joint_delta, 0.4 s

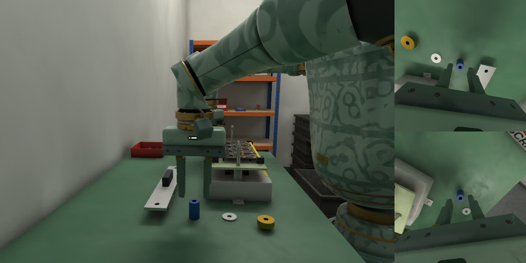R joints 103 48 -107 113 -122 89 -1, 460 -212 58, -1 0 -100, 66 -75 0, 37. L joints 100 43 -102 103 112 -92 -7, 504 207 58, 0 0 -100, 100 -7 0, 35. Torso joints 250. Base. Camera 499 654 249, 0 -99 -17, -100 0 0

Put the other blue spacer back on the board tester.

R497501499499498497500500 L496498499497498502499500 B500500500
